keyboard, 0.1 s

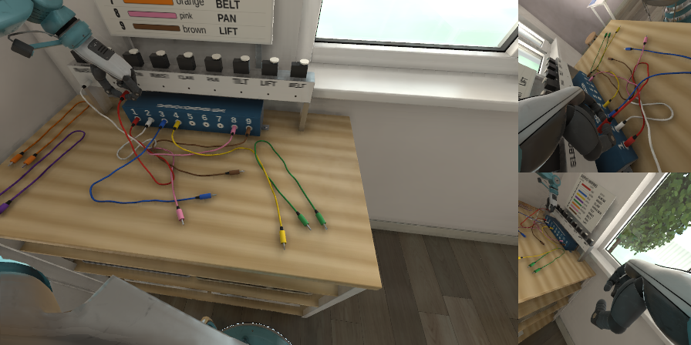R 402 195 106, -15 96 23, -26 -27 93, 10, tips 17 29 106, 18 65 107, 6 44 74. L -342 331 495, -16 98 11, -98 -17 10, 1, tips 18 -35 106, 19 -56 108, 6 -45 62. Base. Camera 450, 0 79 61, 100 0 0

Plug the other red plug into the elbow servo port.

L> d1 f2 w8 x1
